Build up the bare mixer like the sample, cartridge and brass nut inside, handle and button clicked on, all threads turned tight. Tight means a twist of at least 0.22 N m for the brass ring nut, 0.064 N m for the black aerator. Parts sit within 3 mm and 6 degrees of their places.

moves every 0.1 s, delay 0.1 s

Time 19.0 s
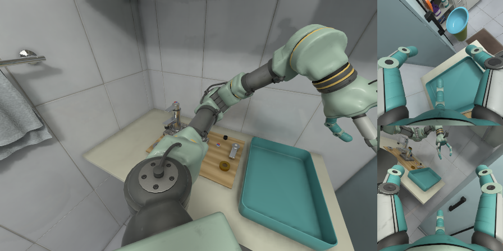C535 R594544177503507600600493497142t500418647i571541647m429541647e570606108 L603549305566565462445508417099t500562647i548472647m452472647e528557362 E572535

L464511551494487516500t500491500i490506496m510506496
L464511551495486516500t500492499i490506491m510506491
L464510552495486516500t500492499i489506487m511506487
L463510551495486516500t500490497i490506490m510506490
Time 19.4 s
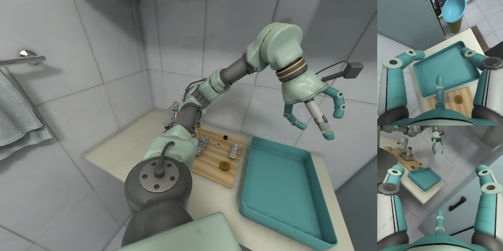C535 R594544177503507600600493497142t500418647i571541647m429541647e570606108 L589553324558574467459491409072t500551647i535480643m465480643e511557366 E572535

L464511551496485515500t500488492i497502494m503502494
L464511551496485515500t500488490i497502498m503502498
L464511551497484515500t500488489i498501499m502501499
L464511551497484515500t500491496i496502498m504502498
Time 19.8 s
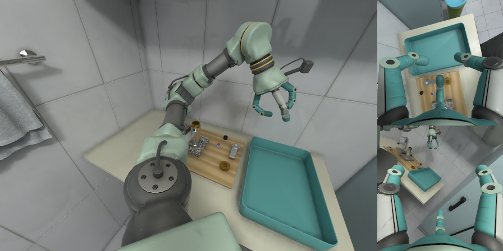C535 R595544177503507600600493497142t500418647i571541647m429541647e570606108 L575557343549582472479480404050t500537639i527485633m473484633e496555368 E572535

L464511551498484514500t500495501i489506495m511506495
L464511551499484514500t500504502i499500500m501501500
L464511551499483514500t500501498
L464511551500483514500t500499496
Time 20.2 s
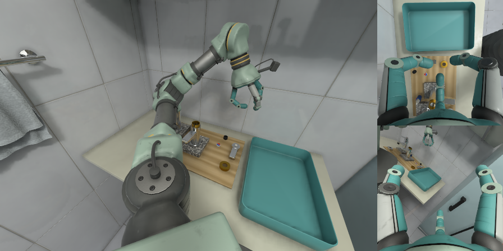C535 R595544177503507600600493497142t500418647i571541647m429541647e570606108 L559562365538590478505474403037t500531636i521488631m479488631e485553367 E572535

L464511551500482513500t500498498i502500501m498499501
L464511551500482513500t500495497i492505496m508504496
L464511551501482513500t500500499i501500500m499499500
L464511551502482512500t500499500i502499501e493493498
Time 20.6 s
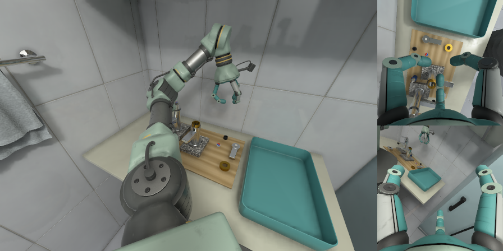C535 R595544177503507600600493497142t500418647i571541647m429541647e570606108 L547566382528595484528476407037t500529633i522487632m478487632e481552367 E572535

Re501498500 L464511551502482512500e494490498
L464511551503482512500m498499501e497488498
L463512552503482512500e501485498
L462512552504481512500e505484499
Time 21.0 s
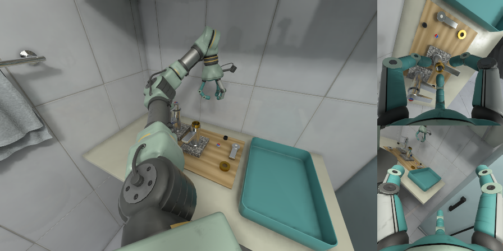C535 R595544177503507600600493497142t500418647i571541647m429541647e570606108 L533570400517598490550482415039t500528633i524486632m476486632e480549366 E572535

L463513551505482511500e509485499
L466517549505482510500e515487499
L472530540505485508500e511498502
L480544529504489506500
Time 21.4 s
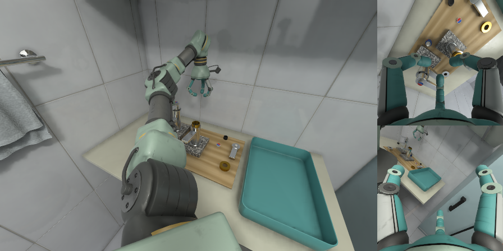C535 R595544177503507600600493497142t500418647i571541647m429541647e570606108 L519575419505600496570493429039t500528633i524486632m476486632e483543366 E572535

L490557516503494504500
L497563507
L501566500
L502564498
